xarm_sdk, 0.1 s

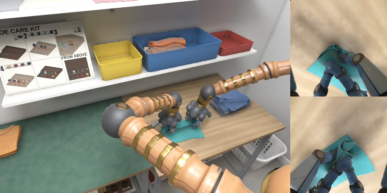R 749 -44 48, 22 7 -97, -98 2 -22, 15, tips 0 -15 181, 139 0 161, 0 20 183, 22 0 137. L 754 113 47, 22 -7 -97, 98 -2 22, 13, tips 0 14 182, 140 0 161, 0 -18 183, 23 0 138. Base. Camera 85 512 920, 72 -27 -64, -35 -94 1
right.set_servo_cartesian([748.7, -44.3, 47.7, -167.2, 3.9, -90.1])
right.set_gripper_position(63)
right.move_thumb(0.0, -14.6, 181.5)
right.move_index(138.6, -0.2, 161.3)
right.move_middle(0.4, 19.6, 183.3)
right.move_ring(22.4, -0.2, 137.4)
left.set_servo_cartesian([753.7, 112.8, 46.8, 167.4, 3.9, 87.7])
left.set_gripper_position(56)
left.move_thumb(0.0, 14.5, 181.6)
left.move_index(139.7, 0.0, 161.0)
left.move_middle(-0.1, -17.9, 182.7)
left.move_ring(22.8, 0.1, 137.5)
base.move(0.0, 0.0, 0.0)

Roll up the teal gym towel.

right.set_servo_cartesian([757.2, -45.2, 37.3, -165.7, 4.1, -90.3])
right.set_gripper_position(0)
right.move_thumb(0.0, -9.7, 179.2)
right.move_index(139.7, -0.2, 160.3)
right.move_middle(0.4, 10.0, 179.0)
right.move_ring(22.4, -0.2, 137.6)
left.set_servo_cartesian([762.2, 112.3, 37.1, 166.0, 3.7, 87.6])
left.set_gripper_position(1)
left.move_thumb(0.0, 9.4, 179.2)
left.move_index(139.8, 0.0, 161.2)
left.move_middle(-0.1, -9.5, 178.8)
left.move_ring(22.6, 0.1, 137.8)
base.move(0.0, 0.1, 0.0)
